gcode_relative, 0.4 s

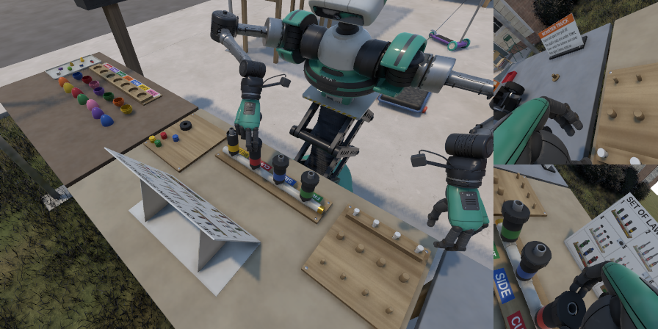R 534 -33 149, -2 0 -100, 84 54 -2, 48, tips 15 15 124, 24 78 125, 6 77 125, -10 41 60, -21 40 55. L 479 511 125, -1 0 -100, -76 -65 1, 39, tips 15 -20 125, 24 -73 125, 6 -73 125, -10 -40 66, -21 -39 59. Base. Camera 991 375 699, -48 -48 -73, -67 74 -3

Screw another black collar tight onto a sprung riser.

T1 G91 G1 X-0.5 Y0.6 Z-5.3 A0.0 B0.2 C-31.9 S33.2
